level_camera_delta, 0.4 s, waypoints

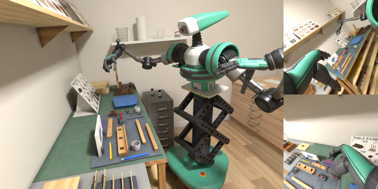R -226 207 1117, 21 70 -68, -97 5 -25, 25, tips 15 27 125, 23 67 126, 6 67 126, -10 41 66, -22 39 59. L 334 205 627, -43 87 24, 76 49 -43, 96, tips 15 12 123, 21 -106 124, 4 -106 125, -13 -107 122, -28 -104 102. Base. Camera 1315, -3 34 94, 100 8 0

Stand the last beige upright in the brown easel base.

R559602404521501506505t500498500i500502500m500502500r500500500l500499499 L500500500500500500500 B500500500
